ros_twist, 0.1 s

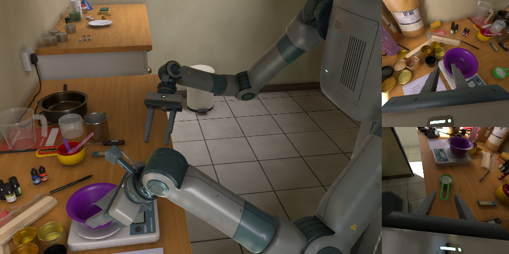R 619 -204 825, 27 70 -66, 93 -36 0, 60. L 772 184 887, 59 -40 -70, -39 -90 19, 40. Camera 643 779 1450, -12 -85 -51, -99 14 0

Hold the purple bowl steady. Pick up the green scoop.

right_twist: {linear: {x: 0.000, y: 0.000, z: 0.000}, angular: {x: 0.00, y: 0.00, z: 0.00}}
right_gripper: {position: 0.060}
left_twist: {linear: {x: 0.002, y: -0.005, z: -0.008}, angular: {x: 0.00, y: 0.00, z: 0.00}}
left_gripper: {position: 0.040}
